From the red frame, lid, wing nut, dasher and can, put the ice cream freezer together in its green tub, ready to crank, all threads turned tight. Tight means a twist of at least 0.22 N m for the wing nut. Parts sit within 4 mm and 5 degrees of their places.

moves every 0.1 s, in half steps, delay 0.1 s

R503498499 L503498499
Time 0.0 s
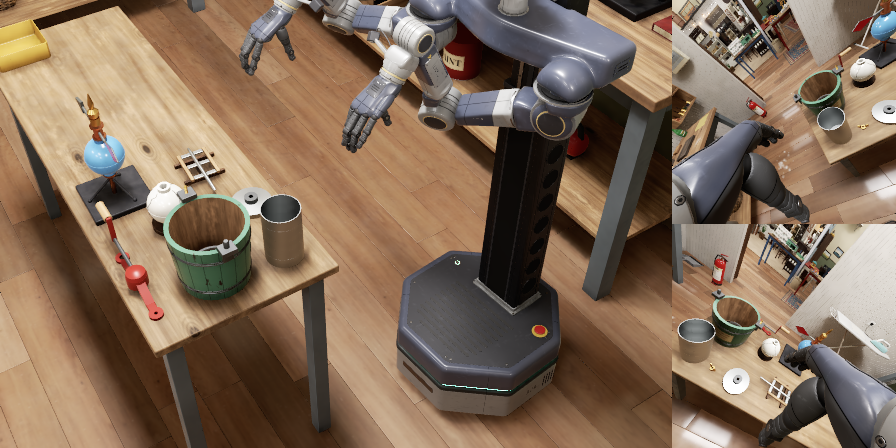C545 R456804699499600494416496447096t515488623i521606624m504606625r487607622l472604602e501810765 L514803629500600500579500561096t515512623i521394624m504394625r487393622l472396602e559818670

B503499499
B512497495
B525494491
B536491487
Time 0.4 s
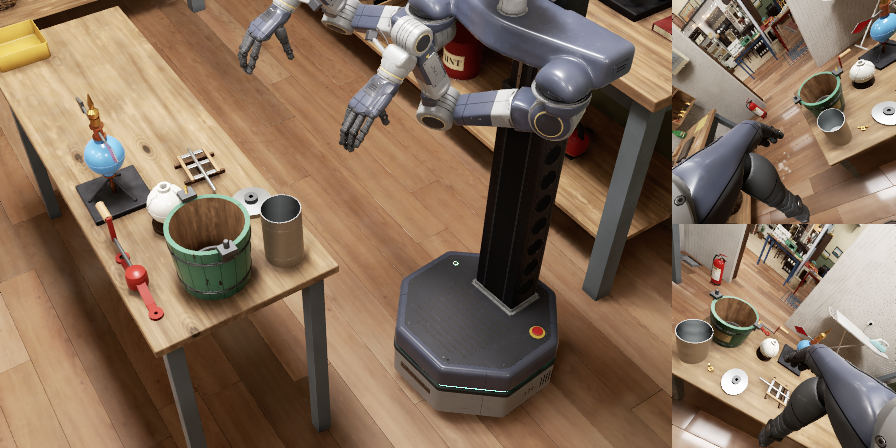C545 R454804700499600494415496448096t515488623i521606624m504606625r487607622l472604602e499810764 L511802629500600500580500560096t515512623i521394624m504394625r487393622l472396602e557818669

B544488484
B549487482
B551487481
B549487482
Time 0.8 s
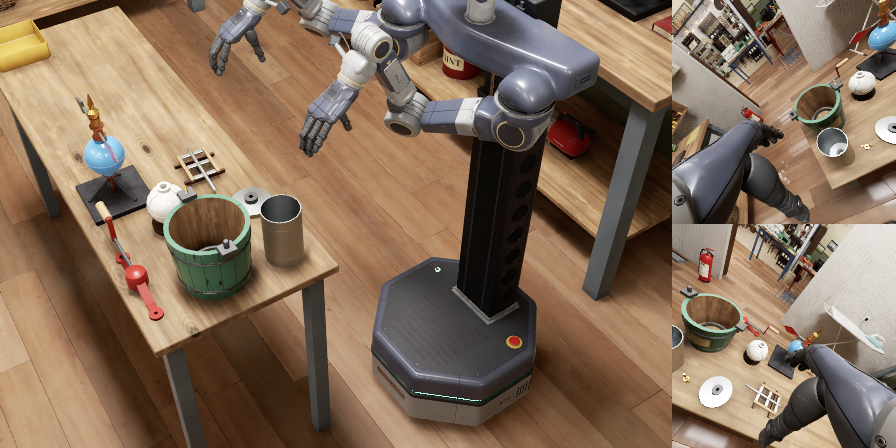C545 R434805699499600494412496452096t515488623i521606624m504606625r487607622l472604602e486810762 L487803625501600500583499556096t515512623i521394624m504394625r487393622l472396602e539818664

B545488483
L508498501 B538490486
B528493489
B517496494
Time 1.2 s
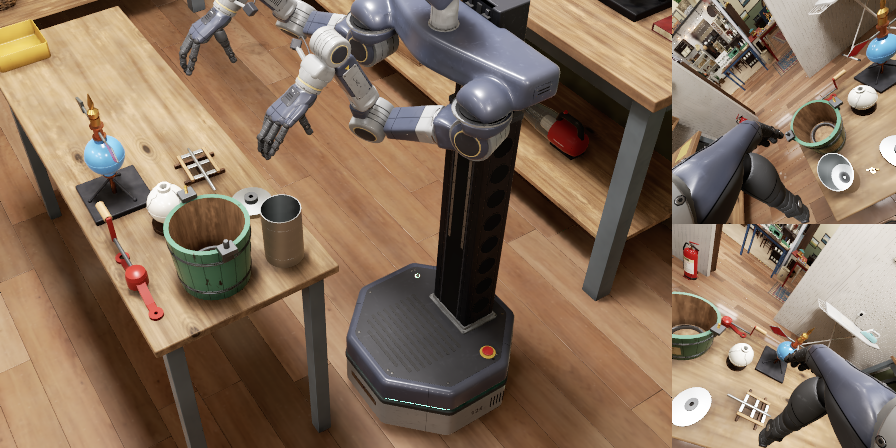C545 R417805700499600495410497456096t515488623i521606624m504606625r487607622l472604602e471810760 L467803623501600500585499552096t515512623i521394624m504394625r487393622l472396602e519818660

hold
hold
hold
hold
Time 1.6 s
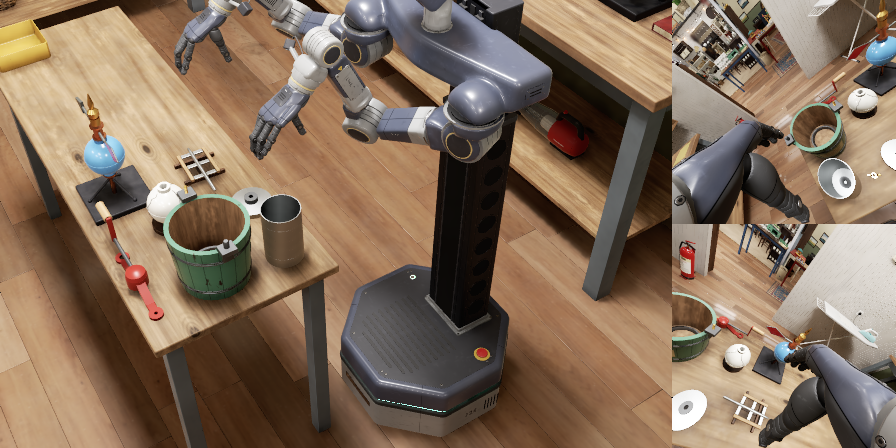C545 R416804700498600495410496457096t515488623i521606624m504606625r487607622l472604602e468810760 L465802623500600500586500552096t515512623i521394624m504394625r487393622l472396602e515818659

hold
hold
hold
hold
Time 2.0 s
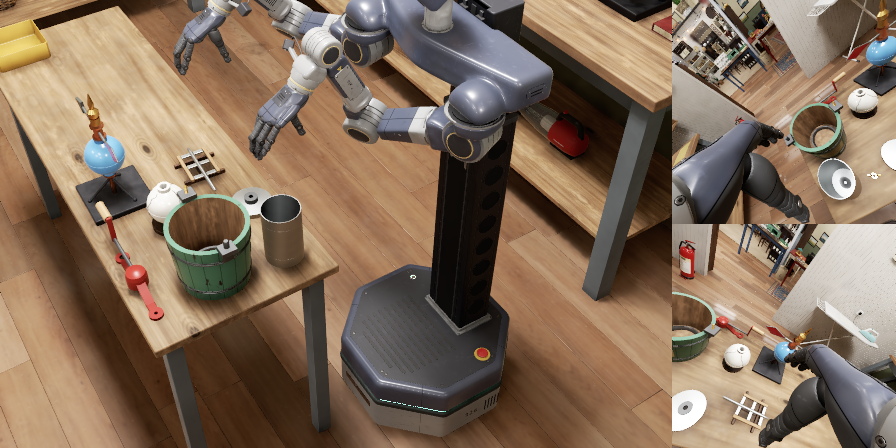C545 R415805700499600495410497457096t515488623i521606624m504606625r487607622l472604602e468810759 L464803623501600500586499552096t515512623i521394624m504394625r487393622l472396602e515818659

R524508473501490507500t500501501i500499501m500498500r500498500l500499501 L515484469499502504500e496482505
R538522444501478513500t500510501i500490501m500490500r500490500l500493504 L519472437498502506500e492460510
R548530424502472516500t500512501i500487501m500488500r500488500l500492504 L523470412494502509500e491444511
R553532418501468518500t500515501i500487500m500488500r500488500l501492504 L523472399494504510500e491436511
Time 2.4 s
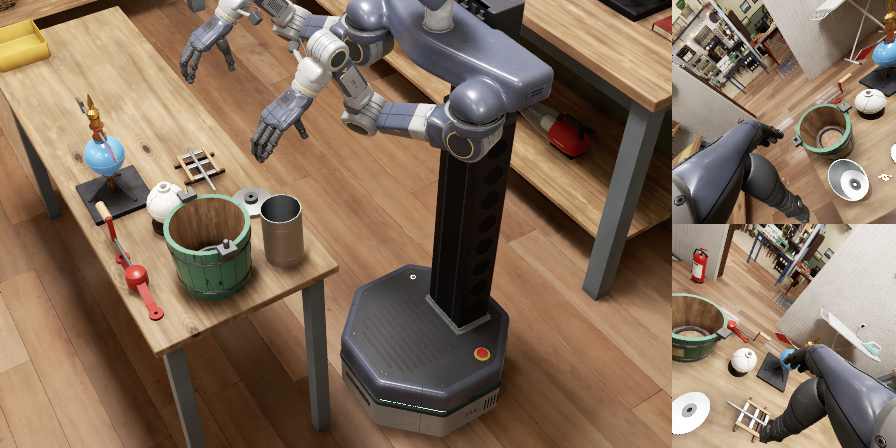C545 R420808692493600495415491447090t515494624i521599625m504600625r488600622l472600605e467813758 L466799614497600499586503551096t515512623i521394624m504394625r487393622l472396602e514813660

R556534415500466517500t500513500i500488500m500488500r500488500l501491503 L527476396493506512500e491428507
R558534416498466516500t500512500i500488500m500488500r500488500l500492503 L533482397491506511500e484436491
R556536415498466514500t500512500i500488500m500488500r500488500l500491502 L543490399491504511500e474456472
R556536415499466508500t500512500i500488500m500488500r500488500l500486501 L551494402492504514500
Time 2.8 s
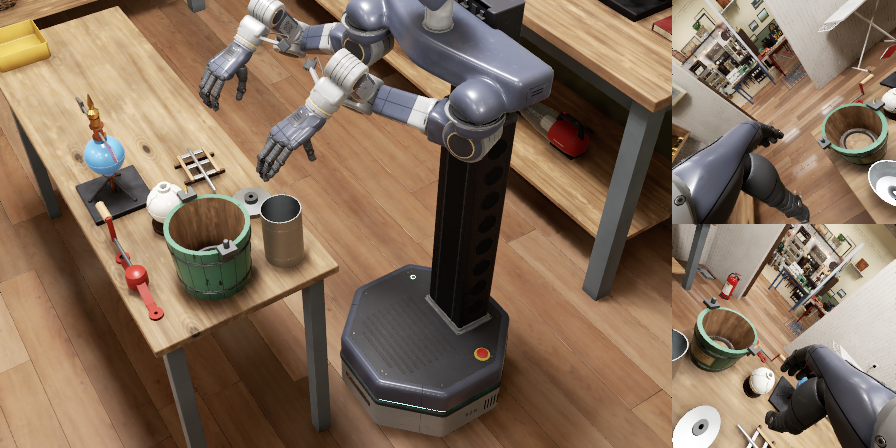C545 R431816673482598492433481428058t515510624i521583625m504585625r488585622l472589609e467822754 L472794591488599494588513546096t515512623i521394624m504394625r487393622l472396602e511799660

R554534414501466503500t500509500i500495500m500490500r500493500 L556500404492506514500e470454451
R553534411504466500500t500502500i500495500m500495500r500495500l500492499 L562506406493506512500e476438453
R555536412506466496500t500502500m500497500r500497500 L566510412493504512500e473446438
R552534415509466493500t500502500i500497500 L569512414493504512500e467462416
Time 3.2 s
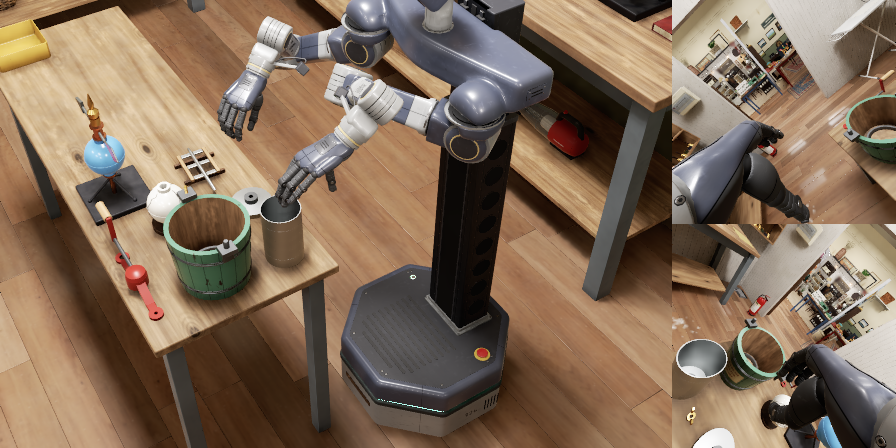C545 R442824654482598489455482413039t515519624i521574625m504574625r488575622l473576609e462826745 L483795570478597490587524542096t515512623i521394624m504394625r487393622l472396602e504788650

R548532418513468488500t501514498i500493499m500495499 L571514414493504512500
R547532420517470485500t500503500i500498500m500499500r500499500 L569514414495506513500e479454388
R544530423519470486500t500498500i500502500 L568512413495506513500e490448380
R543528427520472487500 L566510410493506512500e502454372
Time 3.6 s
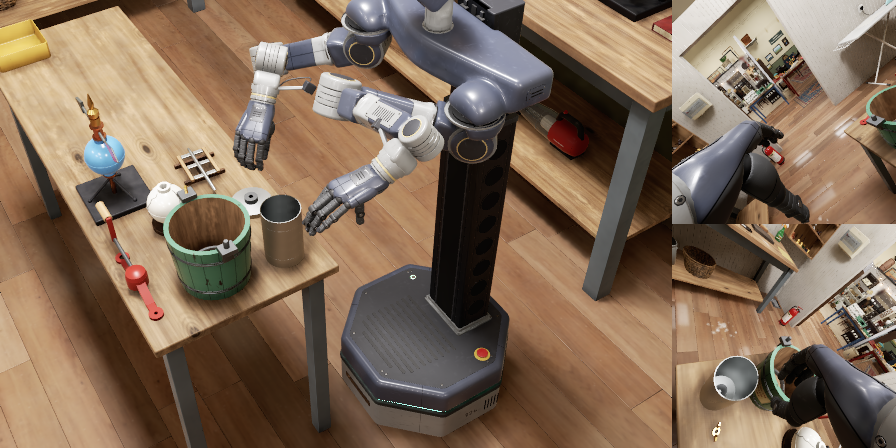C545 R453831636494600497476496403028t516526624i521569625m504571625r488573622l473575609e452823730 L497798551468594487586535538096t515512623i521394624m504394625r487393622l472396602e498778628

R544528429522472489500m500501500 L561508408493504512500e514466370
R542532428522472489500 L553506407495504513500e526476372
R539538431521472491500 L540502417496504511500e527486396
R537544441520472493500 L524498434496502509500e525492428
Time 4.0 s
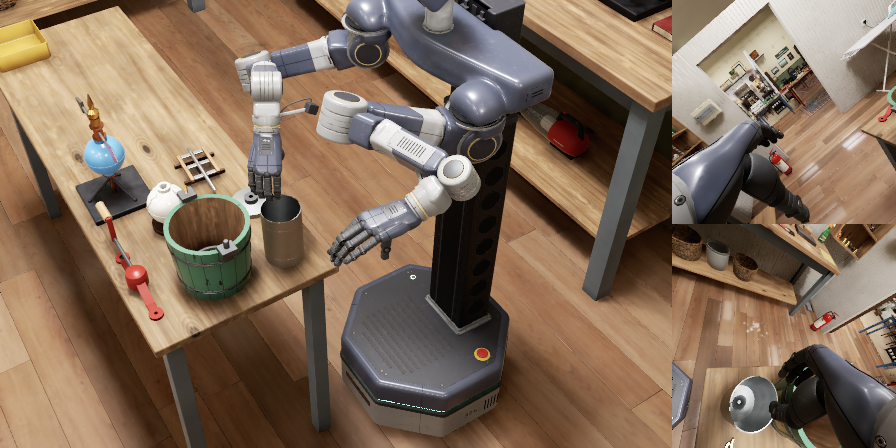C545 R462839621501599514498514401036t515521624i521572625m504572625r488573622l473575609e445818710 L509800531459590484583544533096t515512623i521394624m504394625r487393622l472396602e501769600

R522550466512478496500 L512496466
R508552490505484498500
R503534503
R500510504500498500500
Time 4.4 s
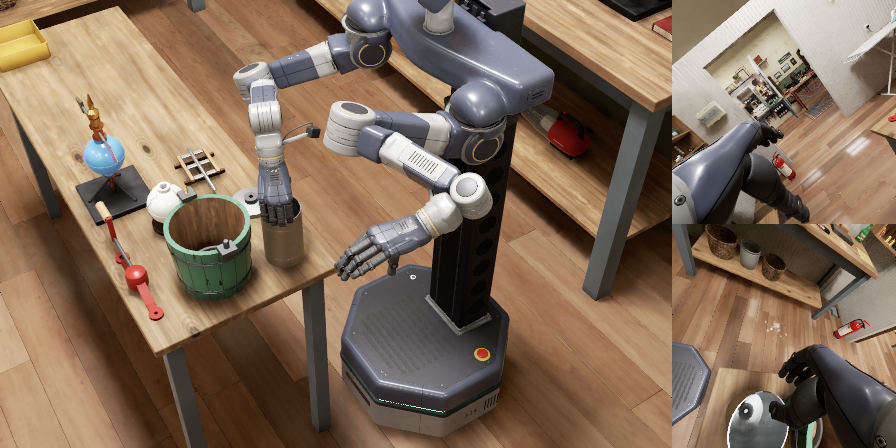C545 R466849614502597523514523404036t515521624i521572625m504572625r488573622l473575609e446819699 L511799524456588484582547532096t515512623i521394624m504394625r487393622l472396602e504768590

L502500501
hold
hold
hold
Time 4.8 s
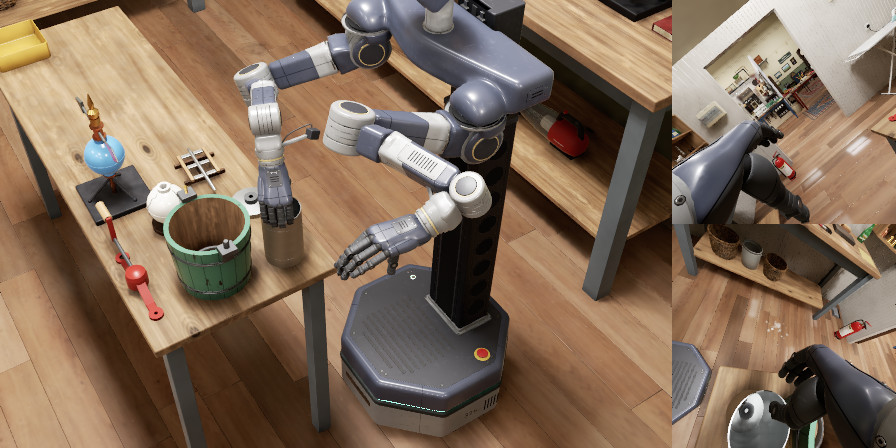C545 R466850615501597523514523404036t515521624i521572625m504572625r488573622l473575609e446820699 L511799524456588483582547532096t515512623i521394624m504394625r487393622l472396602e504768590

hold
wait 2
L503498503
R503498503
hold
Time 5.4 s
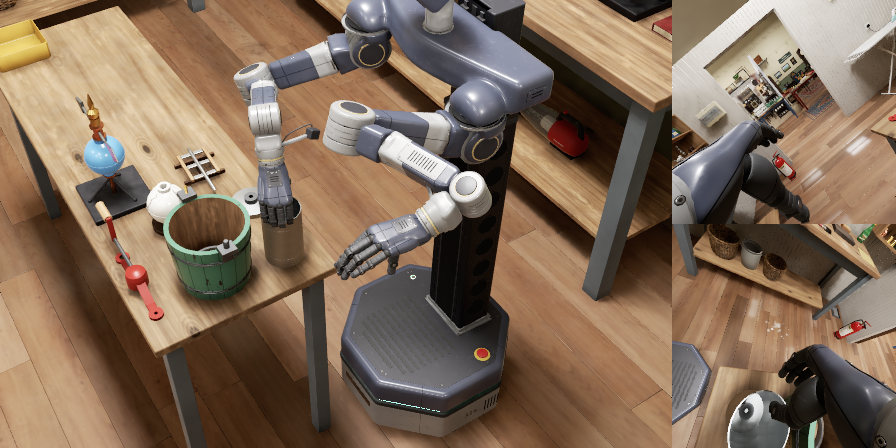C545 R466850615501597523514523404036t515521624i521572625m504572625r488573622l473575609e446820699 L511799524456588483582547532096t515512623i521394624m504394625r487393622l472396602e504768590

L503498503
hold
hold
R501522503t500505500i500495500m500495500r500495500l500494500
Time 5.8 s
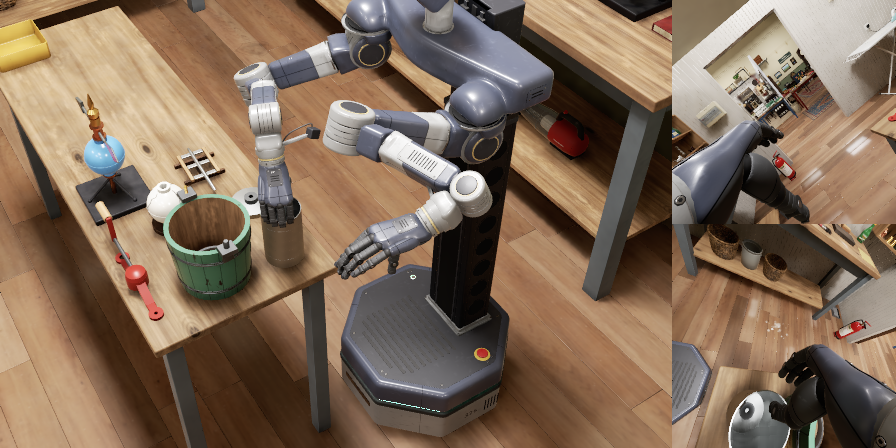C545 R466850615501597523514523404036t515521624i521572625m504572625r488573622l473575609e446820699 L511799524456588483582547532096t515512623i521394624m504394625r487393622l472396602e504768590

R500544504e507520514
R500550504m500495500r500495500l500494500
R501544503t500504500i500495500m500495500r500495500l500495500 L501498503
R503534503m500495500r500495500l500495500
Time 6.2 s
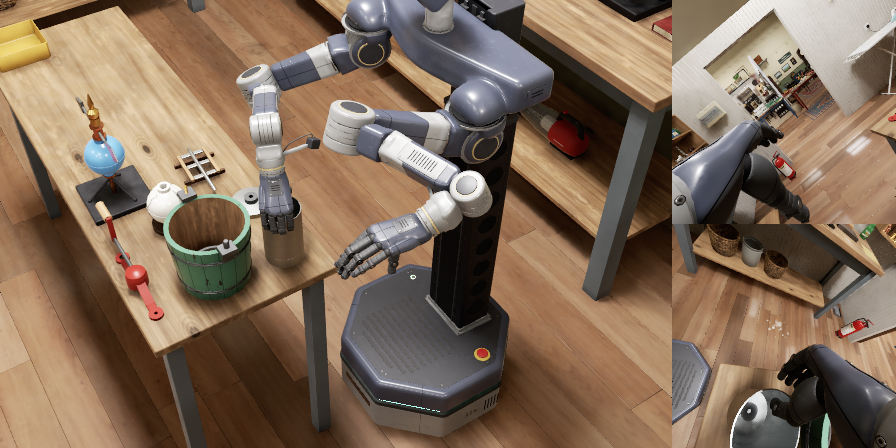C545 R466859615501597523514523404025t515527624i521567625m504566625r488567622l472568609e448825702 L511799524456588483582547532096t515512623i521394624m504394625r487393622l472396602e504768590

R501522503t500504500i500495500m500495500r500495500l500495500
R502510501t500504500i500495500m500495500r500495500l500496500
Rt500504500i500495500m500495500r500495500l500496500
Rt500504500i500495500m500495500r500495500l500496500
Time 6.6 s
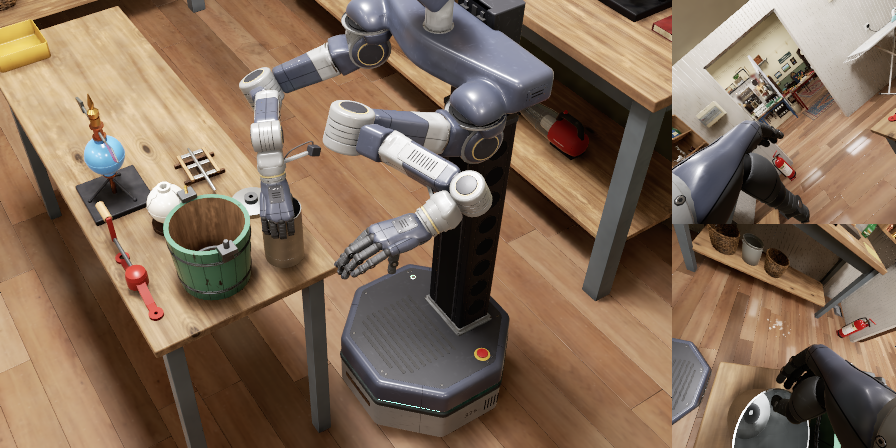C545 R466863615501597523514523404015t515531624i521561625m504561625r488561622l472563609e449826702 L511799524456588483582547532096t515512623i521394624m504394625r487393622l472396602e504768590

Rt500504500i500495500m500495500r500494500l500496500
Rt500504500i500495500m500495500r500494500l500496500
Rt499504500i500495500m500495500r500494500l500496500
Rt499504500i500494500m500495500l500496500
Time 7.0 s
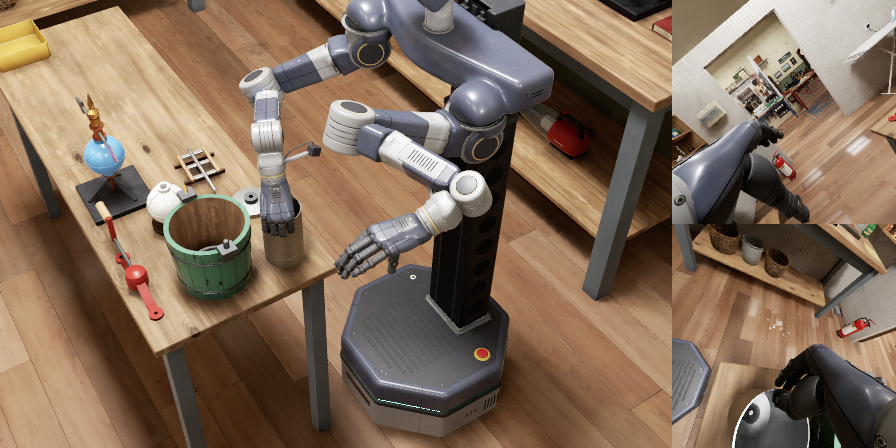C545 R466863615501597523514523404005t516535624i521555626m504555626r488554622l472558609e449826702 L511799524456588483582547532096t515512623i521394624m504394625r487393622l472396602e504768590

Rt500501500i500497500m500499499r500497500l501495500
Rt502515494i499493496m500495497r500497500l501494500
Rt504531485i499486492m501491495
Rt506540477i498481489m501488494r501493497l500498500
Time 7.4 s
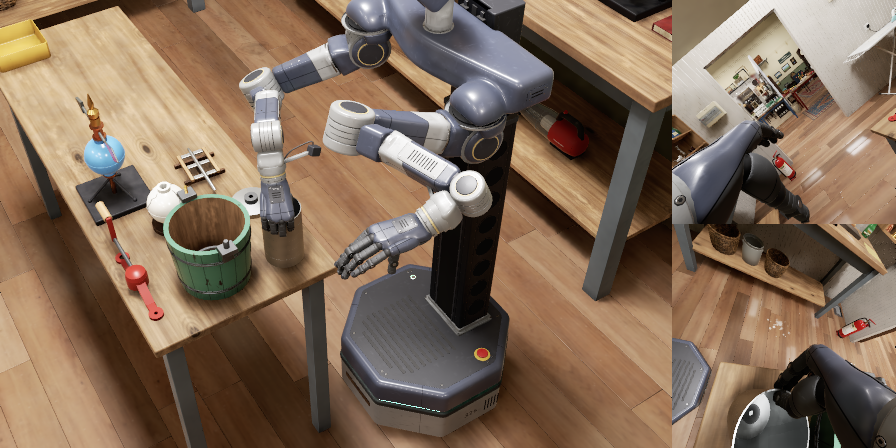C545 R466863615501597523514523404000t515538624i521551625m504553625r487550622l473551609e449826702 L511799524456588483582547532096t515512623i521394624m504394625r487393622l472396602e504768590

Rt506537478m501488493r501493496
Ri496479489m501487493r501495497l500499500
Rt505537479r501497499
hold
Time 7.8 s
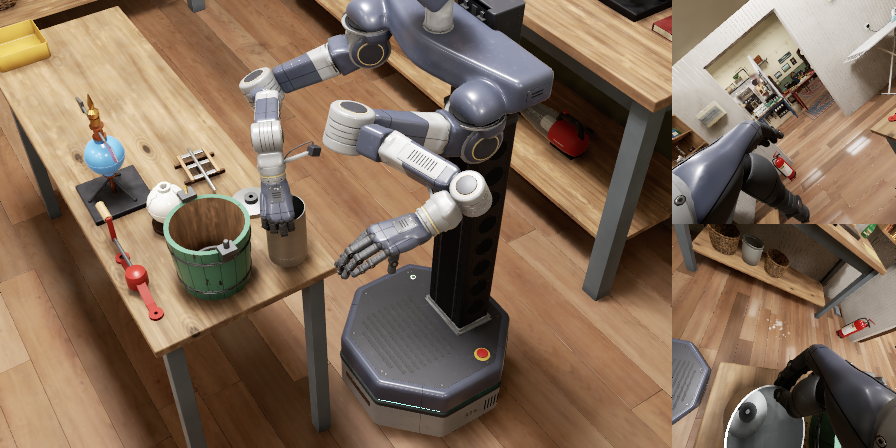C545 R466863615501597523514523404000t516540623i521551625m508552625r488546620l472550609e449826702 L511799524456588483582547532096t515512623i521394624m504394625r487393622l472396602e504768590

Rt505537478r500499500
hold
Rt505535481i498481490
R502492501t503528487i499485493m496490495r500500501
R502462501500504500500t503527487
